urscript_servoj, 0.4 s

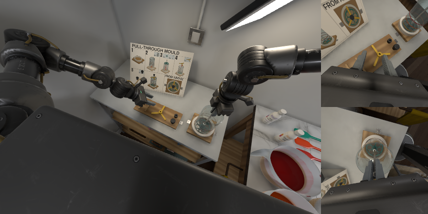R joints 105 15 -118 112 -62 5 76, 459 -121 200, 0 0 -100, -95 -33 1, 7. L joints 83 57 -123 125 -13 -24 -100, 454 210 140, 40 -53 -75, -80 -60 0, 45. Torso joints 886. Base. Head 21 59. Camera 113 25 706, 48 19 -86, 36 -93 0
servoj([1.8280, 0.2535, -2.0676, 1.9605, -1.0850, 0.0787, 1.3307]) # right
rq_move(238) # right
servoj([1.4561, 1.0019, -2.1546, 2.1891, -0.2208, -0.4151, -1.7536]) # left
rq_move(150) # left
set_torso([0.886])
set_base([0.000, 0.000, 0.0000])
set_head([0.3707, 1.0309])

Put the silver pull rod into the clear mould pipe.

servoj([1.8274, 0.2531, -2.0678, 1.9592, -1.0850, 0.0791, 1.3301]) # right
rq_move(185) # right
set_base([0.000, 0.000, -0.0002])
set_head([0.3724, 1.0283])
